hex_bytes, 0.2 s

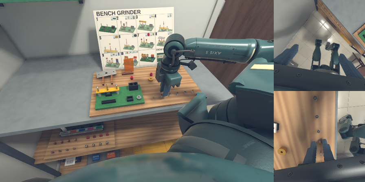R 118 394 379, 0 100 0, 31 0 -95, 18. L -360 103 68, 0 100 0, 76 0 65, 110. Base. Head -40 46. Camera 442, 0 72 70, 100 0 0

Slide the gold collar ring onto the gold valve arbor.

7F67FF86A800800800D68800800800800800800000800800800800800
